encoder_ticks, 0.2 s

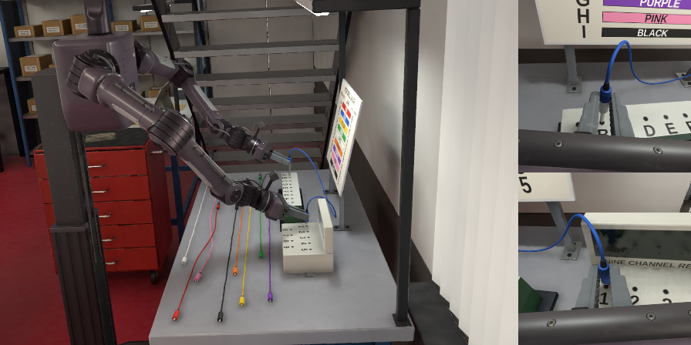R joints 63 32 -121 76 25 -37 95, 646 -131 950, 88 15 -45, 17 -99 0, 12. L joints 55 59 -105 91 25 -23 80, 612 268 1000, 89 -16 -43, -18 -98 0, 12. Torso joints 919. Base. Camera 549 -1727 1630, -2 95 -32, 100 1 -5
2766,2407,673,2908,2327,1629,3129,12,2679,2717,848,3088,2333,1789,2959,12,919,0,0,2048

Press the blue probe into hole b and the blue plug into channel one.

2744,2386,660,2871,2376,1635,3117,0,2656,2702,844,3064,2383,1803,2946,0,919,0,0,2048
